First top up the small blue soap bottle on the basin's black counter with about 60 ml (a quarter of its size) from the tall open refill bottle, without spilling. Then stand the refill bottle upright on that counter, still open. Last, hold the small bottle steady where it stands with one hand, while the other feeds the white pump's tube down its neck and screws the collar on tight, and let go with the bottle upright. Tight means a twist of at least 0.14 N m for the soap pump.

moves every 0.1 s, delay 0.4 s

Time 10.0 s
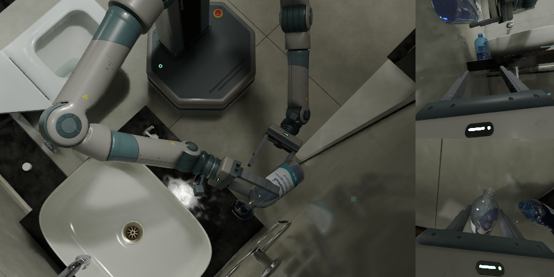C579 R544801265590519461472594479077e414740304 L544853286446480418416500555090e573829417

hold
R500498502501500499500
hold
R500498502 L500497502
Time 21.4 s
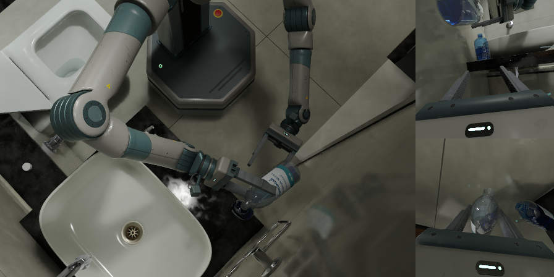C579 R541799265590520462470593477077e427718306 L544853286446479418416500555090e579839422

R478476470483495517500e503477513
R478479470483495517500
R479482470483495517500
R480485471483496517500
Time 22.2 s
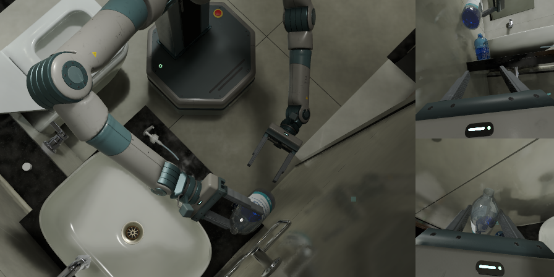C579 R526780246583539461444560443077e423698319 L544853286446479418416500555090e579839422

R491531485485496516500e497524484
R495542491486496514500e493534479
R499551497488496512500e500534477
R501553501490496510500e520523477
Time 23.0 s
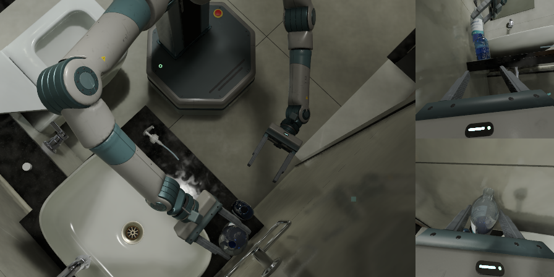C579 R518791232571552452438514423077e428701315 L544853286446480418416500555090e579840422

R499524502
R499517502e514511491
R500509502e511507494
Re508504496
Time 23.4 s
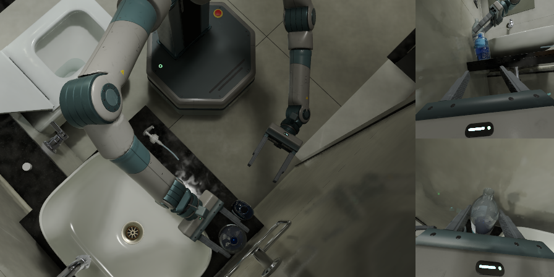C579 R519805232568553450439504421077e439705309 L544853286446480418416500555090e579839422

hold
hold
hold
hold
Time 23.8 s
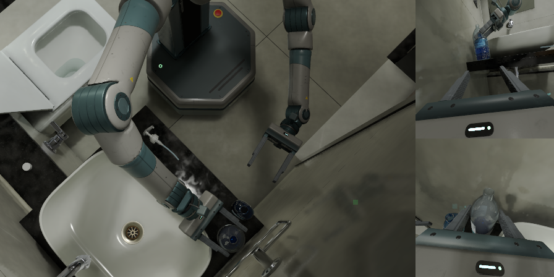C579 R519813232567554449440501420077e443708306 L544853286446480418416500555090e579839422

hold
hold
hold
R500498502
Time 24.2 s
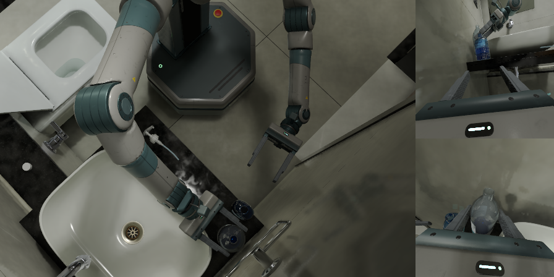C579 R519814232567554449440501420077e444708306 L544853286446479418416500555090e579839422

hold
hold
hold
hold
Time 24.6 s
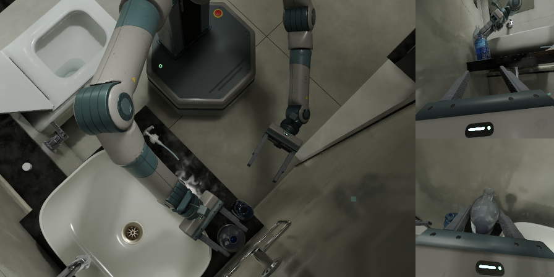C579 R519814232567554449440501420077e444708306 L544853286446479418416500555090e579839422

hold
hold
hold
hold
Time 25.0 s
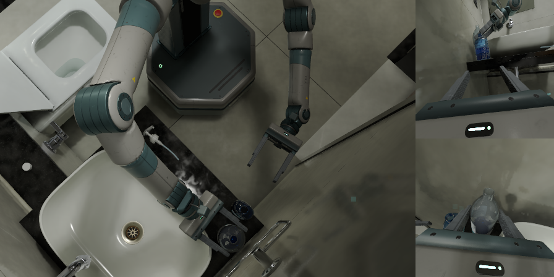C579 R519814232567554449440501420077e444708306 L544853286446479418416500555090e579839422

R500498502500500500517
hold
hold
hold
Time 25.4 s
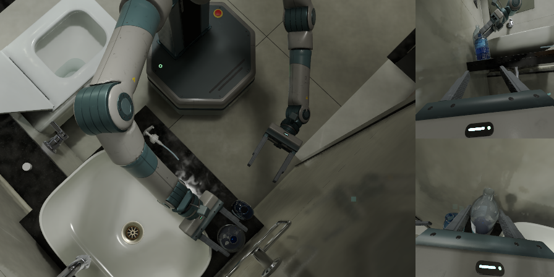C579 R519814232567554449440501420077e444708306 L544853286446479418416500555090e579839422

hold
hold
R496496505
R486488513
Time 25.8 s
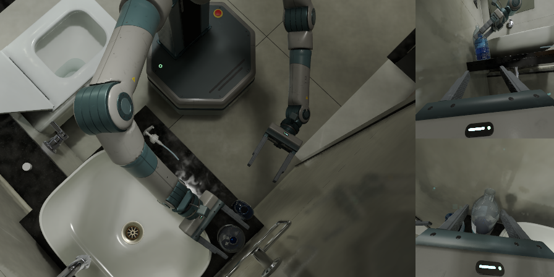C579 R519814232567554449440501420094e444708306 L544853286446479418416500555090e579839422

R474480524e478481516
R462473535500500501500
R455473545 L499496501
R452478553e463469534 L498492498501500499500
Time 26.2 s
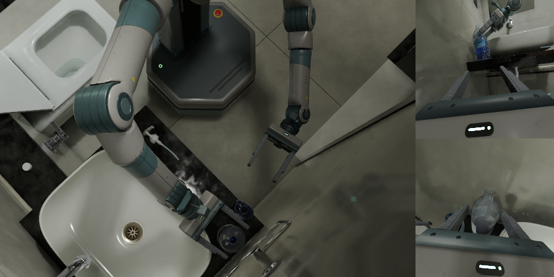C579 R519814232567554450440501420094e443707306 L544853286446480418416500555090e579839422

R451485558501500501500e460475535 L496487495502500499500
R451489560e454480538 L494483492504500498500
R451491561502500502500 L493481491504499497500
R451492562 L492477490505499497500
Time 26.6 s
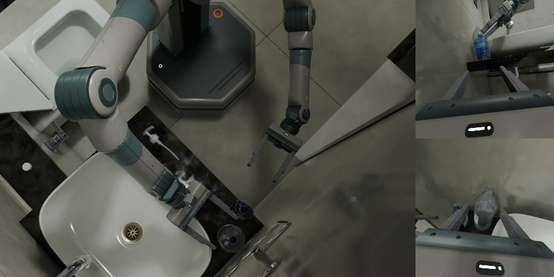C579 R508807241567554449439500420094e434699314 L544853286446479418416500555090e579839422

R451492563e467480541 L492475489505499497500
R451492563501499502500e473479542 L492474489505499497500
R451492563502499502500e477478543 L491474488505499496500
R451492562e478479545 L491475488505499496500
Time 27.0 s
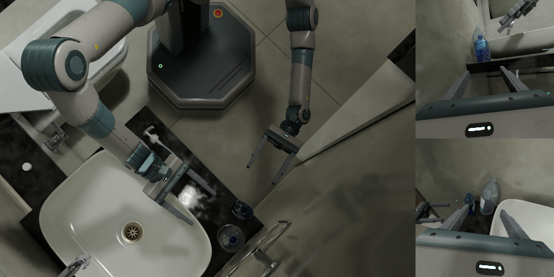C579 R492803258566555449439500421094e421691326 L543849283446483418416500555090e581838421

R451492562502500502500e469485553 L491475489505499497500
R451495563e468489554 L492477489505499497500
R453502563502500502500 L492479490504499497500
R455513562502500503500 L492481489504500497500
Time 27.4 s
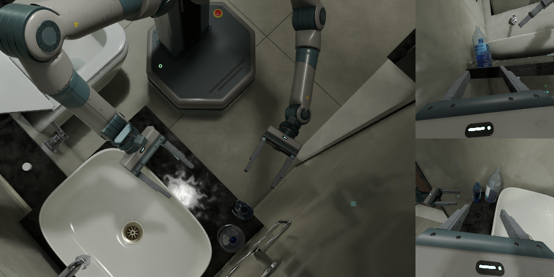C579 R476800278565557450439500420094e411684339 L540842279447490416416500554090e586834419

R460527557503499503500 L492485488503500498500
R469543549503499503500 L492489487
R478556540503499503500e470541478 L491493487
R486562530503499503500e470551467 L491496488501500499500
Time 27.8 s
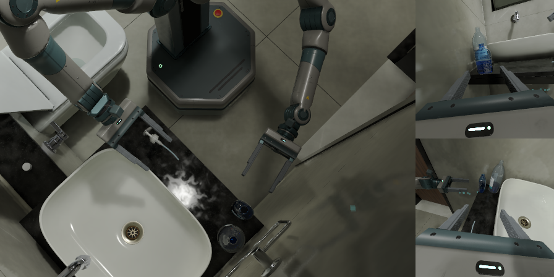C579 R460799297564559451439500421094e401680356 L537834275447496415415500553090e592826415

R491560523503499504500e476552464 L492497489
R495552518 L494498491
R497541514502500503500 L495498494
R499525510 L498498497
